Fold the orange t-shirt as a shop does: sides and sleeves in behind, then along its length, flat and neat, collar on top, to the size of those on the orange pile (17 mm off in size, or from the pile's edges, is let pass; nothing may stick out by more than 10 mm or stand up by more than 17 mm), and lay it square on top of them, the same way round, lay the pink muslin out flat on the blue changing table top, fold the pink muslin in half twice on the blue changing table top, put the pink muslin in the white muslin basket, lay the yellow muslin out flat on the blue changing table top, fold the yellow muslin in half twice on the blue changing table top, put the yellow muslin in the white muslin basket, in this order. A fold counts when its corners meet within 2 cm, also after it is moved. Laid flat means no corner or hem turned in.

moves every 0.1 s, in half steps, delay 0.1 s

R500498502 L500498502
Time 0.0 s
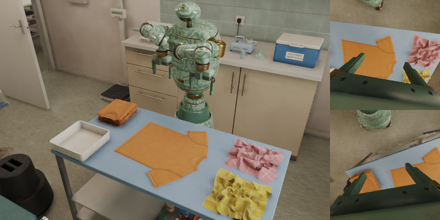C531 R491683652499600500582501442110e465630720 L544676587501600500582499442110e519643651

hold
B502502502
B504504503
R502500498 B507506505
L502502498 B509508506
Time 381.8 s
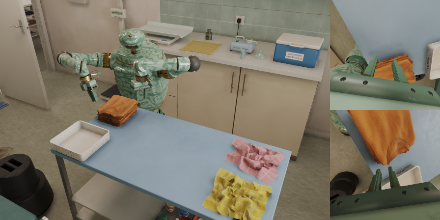C531 R390711627527595486574470439021e331667692 L460706619493600504414496449040e535655632

hold
L500498502
hold
R502498504 L498498502500500500497
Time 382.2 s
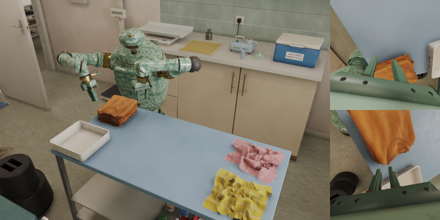C531 R390711627527595486574470439021e331667692 L462706618492600504412495452040e536655633

R514500520500498502500 L482500510500502500497
R524500538502498504497 L462502522
R534500552502496506500 L448504530500502498500
R540502562504496506500 L442508534500502498495
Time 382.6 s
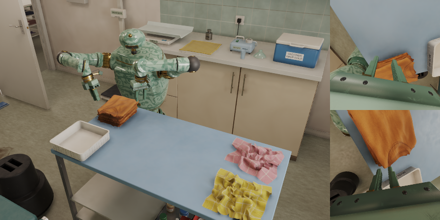C531 R393711631526596487575471440018e331667692 L458706620492600504412495453037e533654631

R544506568504496508500 L438516534500504498500
R546508570504496508497 L438522534500504498497
R548510572504496508500 L436526536500504498500
R548514572504494508500 L436530534498504498497
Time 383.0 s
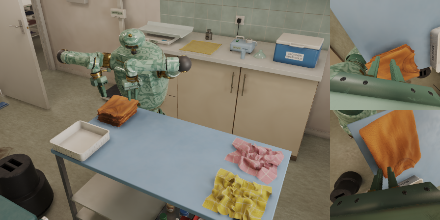C531 R402713644521597489578477442015e331664693 L445709627495600505411497455029e520653627

R546518570504496506500 L440534530498502498500
R544524566504496506497 L446536526500502498500e436502492
R538534556 L456542522e446510492
R530544544 L466548518
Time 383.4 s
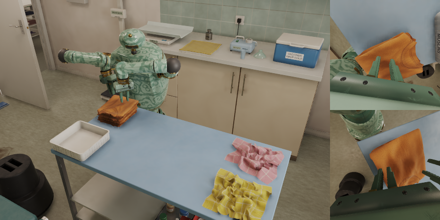C531 R411716659516598492581483443012e335662690 L432716633497600504410499457026e505653624

R518548526 L480548510
R506544510 L492540504
R502528502 L500524502
hold
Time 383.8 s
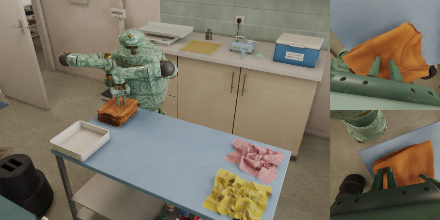C531 R415726665515599492581483444012e337667686 L427726636497600504409499458026e498657622

hold
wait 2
L500502500
R500502500
hold
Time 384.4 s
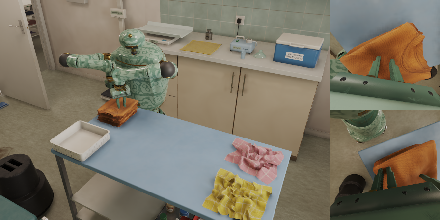C531 R415727665515599492581483444012e336667685 L427727636497600504409499458026e498658622

L500502500
R502502502
hold
L500502502
R500502500
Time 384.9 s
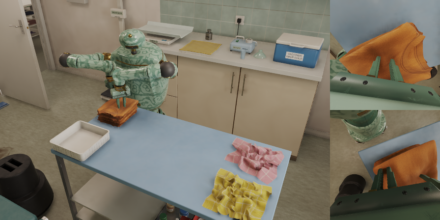C531 R416728665515599492581483444012e336668685 L427728636497600504409499458026e498658621

R502504500 L500502500
hold
L502504500
R500502500
L500502500
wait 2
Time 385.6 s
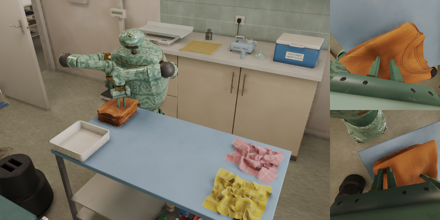C531 R416728665515599492581483444012e337668685 L427728636497600504409499458026e498658621

R502504500
L500504500
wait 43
R500500500 L500500502
R500492502e500492504 L500490502e502496500
R502478502498500500500e502480510 L502476502e504488504
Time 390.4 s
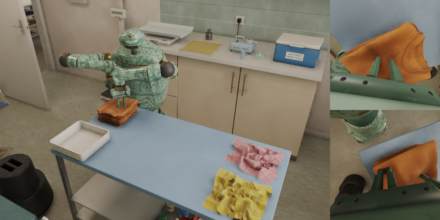C531 R416727665515599493581483444012e337667685 L427727636497600504409499458026e498658622

R502462502e504464516 L502460504498500502500e506476508
R502448504e504454520 L502448504e506468512
R500452504e504460518 L500454502e504470512
R500460500e504466514 L500462500e502472510
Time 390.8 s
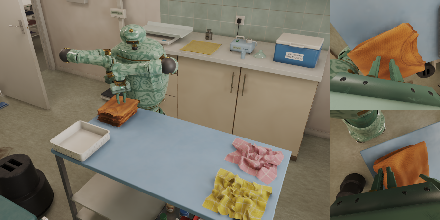C531 R416719666515598492581483444012e337661688 L427718636496600503409498458026e500654623

R500466500e504468514 L500466500e502472510
R500460502e504460516 L500460502e500468510
R500458502e506458516 L500456502e500464512
R500458500e506458516 L500456500e502462514
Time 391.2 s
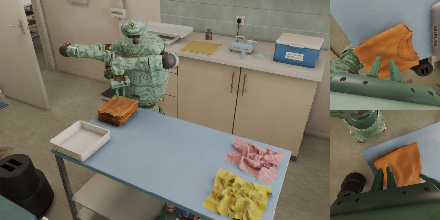C531 R416710665515598492581483444012e338653692 L427710636496600503409498458026e500647626

R500456500e506456516 L500456500e502460514
R500458500e506458514 L500460500e500464512
R500462500e504462514 L500462500e500468510
R500462500e504462512 L500464500e500468510
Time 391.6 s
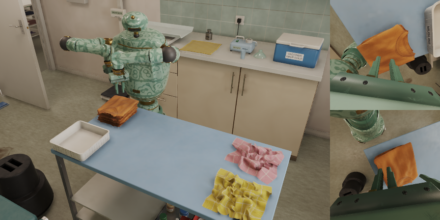C531 R416701665515599492581483444012e339644695 L427701636496600503409498458026e501639628

R500466500e504466510 L500468500e500472508
R500478500e504472508 L500478500e500482504
R500492500 L500492500502500500500
R500500500502500500500
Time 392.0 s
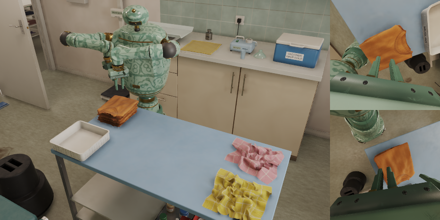C531 R416696665515599492581483444012e340637697 L427695636497600504409498458026e501633630

hold
hold
R502496502
hold
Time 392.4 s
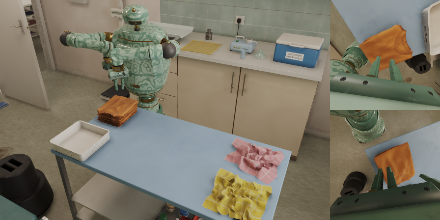C531 R415696665515599493581483444012e340636697 L427696636497600505409499458026e501634630

B500502500
B500506500
B500511499
B500515499
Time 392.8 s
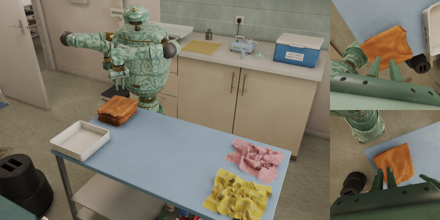C531 R417696664515599493581483444012e341636697 L428696635497600504409499458026e502634630

B500519499
B500523498
B501527498
B501531498
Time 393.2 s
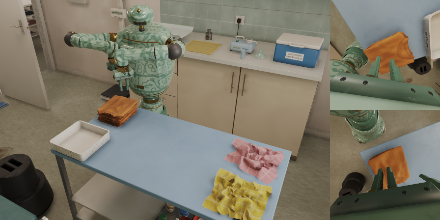C531 R426696661515599493581483443012e351636693 L437696631497600504409499458026e511633625

B500534498
B500537498
B501542497
B501545497
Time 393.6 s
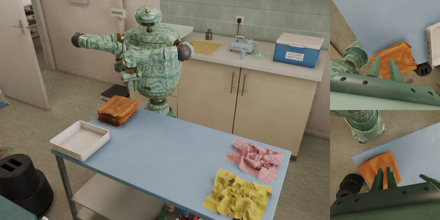C531 R438696656515599492580483443012e361636689 L449696626497600504409499459026e521633620

B501548497
B500550497
B500553496
B501556496
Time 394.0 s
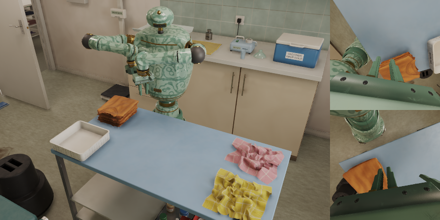C531 R459696646515599492580483442012e384636680 L469696617497600504409499460026e543633609

B501559496
B501561496
B501562496
B501563496
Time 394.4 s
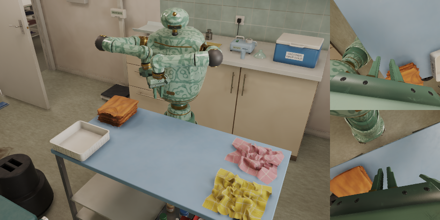C531 R478696637515599492579483441012e401636673 L489696608497600505408499461026e559633601

B501565496
B501566496
B501568496
B501568496
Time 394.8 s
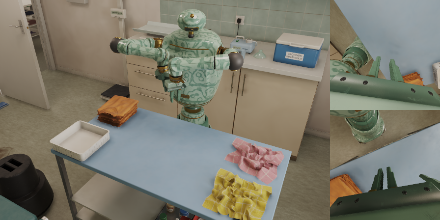C531 R503696626515599492578483440012e426636663 L512696596497600505408499462026e583633589

B501568496
B501569495
B501568495
B501568496
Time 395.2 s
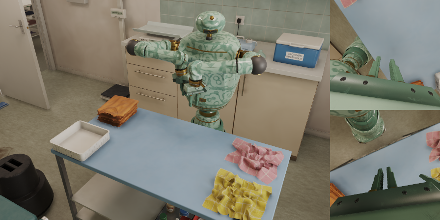C531 R528696614515599492578483439012e451636652 L537696584497600505407499463026e607633576

B501567496
B501567495
B501564496
B501563496
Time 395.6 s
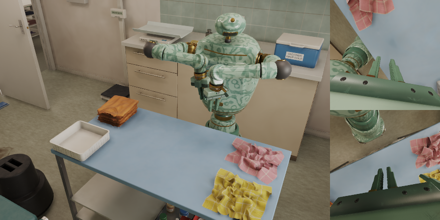C531 R555696600515599492577483438012e483636637 L564696570497600505407499464026e638633559

B500560496
B500559496
B501558496
B501555497
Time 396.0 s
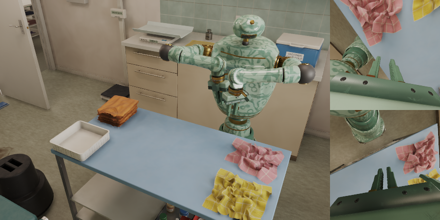C531 R574696590515599491576483437012e499636630 L583696560497600505406499465026e654633550

B501552497
B501549497
B501546497
B500543497
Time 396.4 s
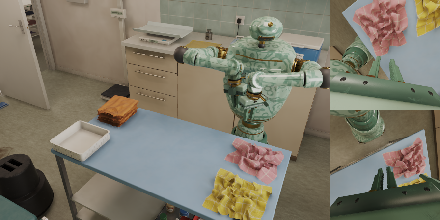C531 R593696580514599491576483437012e519636620 L602696550497600505406499466026e672633539

B500540497
B500536498
B501532498
B501529498
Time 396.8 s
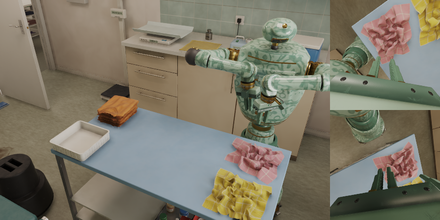C531 R607696573514599491575483436012e534636613 L615696543497600505406499467026e687633530

B500525498
B500520499
B500516499
B500512499
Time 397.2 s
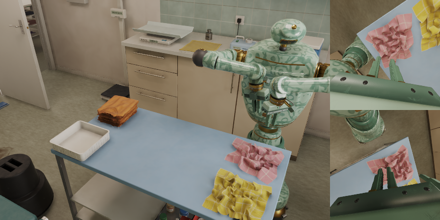C531 R616696568514599491575483436012e543636608 L624696538497600505406499467026e695633525

B500508499
B500504500
hold
hold
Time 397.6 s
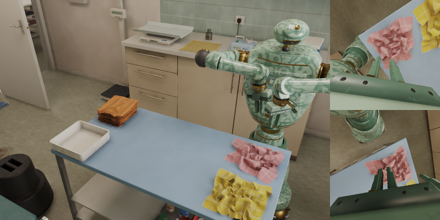C531 R618696567514599491575483436012e546636607 L626696537497600505405499467026e699633523

hold
hold
R496500504500506500500 L506500502500506500500
R490500508500510500500 L512502504498512500500
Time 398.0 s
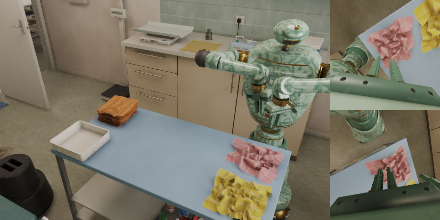C531 R618696567514599491574483435012e546636607 L626696537497600505405499468026e699633523

R486500510502512502500 L516502504498518500500
R484502508502514502503 L518504504498520500500
R482504508502516502500 L518504504498520500500
R482504510502518502500 L520506504498522498500
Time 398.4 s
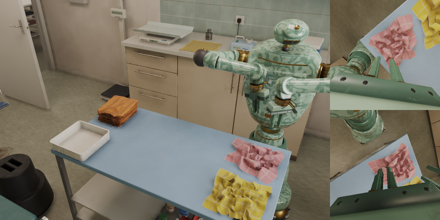C531 R614696568513599491568485428012e545636609 L629697537498600504402498481026e701633523

R482504512502518502500 L520508506500522498500
R482506512502520500504 L520508506500524500500
R480508512502522500500 L522510506498526500500
R480510512502522502500 L522512506496528500500
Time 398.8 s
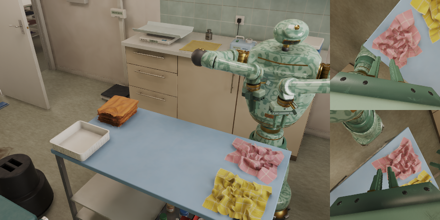C531 R610698571511599490557486419016e542637612 L633698538499600503400499498026e704633522

R480512512502522502500 L520514506498530500500
R480514510502522502503 L520514506498530498500
R480516510502524502500 L522516508498530498500
R482516512504526502500 L520518508498532500500
